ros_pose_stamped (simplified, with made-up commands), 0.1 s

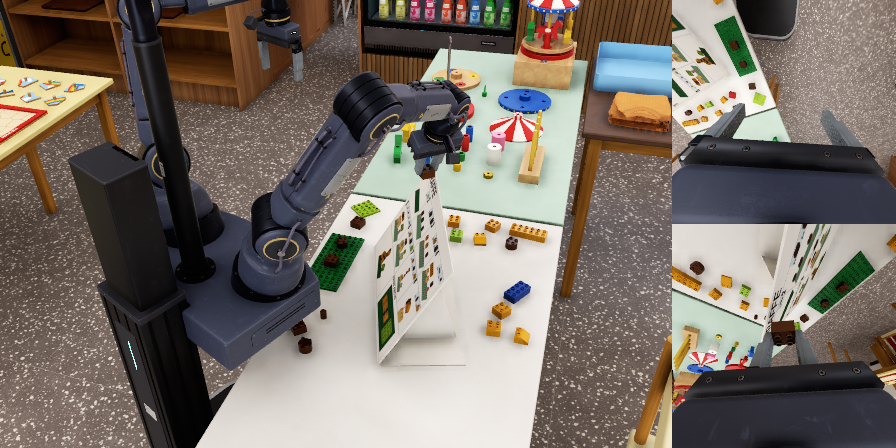R 471 -254 306, 19 36 -91, -89 46 0, 31. L 416 161 457, 0 0 -100, 0 100 0, 110. Base. Camera -621 -1061 1118, 57 58 -58, 69 -72 -5
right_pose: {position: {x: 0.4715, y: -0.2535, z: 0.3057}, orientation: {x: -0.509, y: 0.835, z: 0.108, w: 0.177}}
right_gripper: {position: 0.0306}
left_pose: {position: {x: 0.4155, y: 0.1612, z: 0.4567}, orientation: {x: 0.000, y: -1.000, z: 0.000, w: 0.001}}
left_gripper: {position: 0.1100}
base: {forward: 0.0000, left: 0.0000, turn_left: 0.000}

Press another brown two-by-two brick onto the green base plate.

right_pose: {position: {x: 0.4299, y: -0.2204, z: 0.2970}, orientation: {x: -0.556, y: 0.805, z: 0.118, w: 0.170}}
right_gripper: {position: 0.0207}
left_pose: {position: {x: 0.4154, y: 0.1614, z: 0.4568}, orientation: {x: 0.000, y: -1.000, z: 0.000, w: 0.000}}
